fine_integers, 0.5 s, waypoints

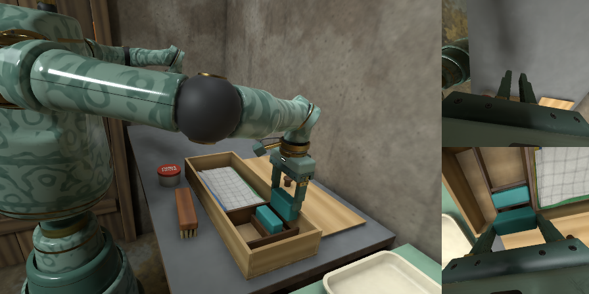R 577 -271 905, -1 0 -100, -9 100 0, 79. L 391 289 986, 1 0 -100, 100 8 1, 16. Base. Camera 242 -729 1263, 30 87 -39, 95 -31 3
57701,-27054,90508,1342,-31323,-40,7944,39092,28949,98619,21244,23033,21,1630,0,0,0

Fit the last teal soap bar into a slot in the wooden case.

57727,-27054,89932,1336,-31326,-36,7358,39099,28947,98622,21244,23033,23,1630,-4,3,1
